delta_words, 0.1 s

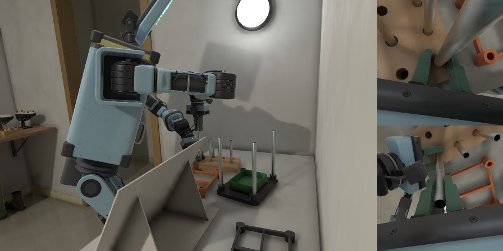R 36 245 1156, 0 100 -1, 79 0 -62, 15. L 37 401 1159, 44 73 -52, -77 0 -64, 26. Base. Camera 1176, -1 19 98, 100 6 0

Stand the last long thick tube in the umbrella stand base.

R up 11 away 1 tipaway 0 close 14 L down 14 away 1 tipaway 1 B500500500
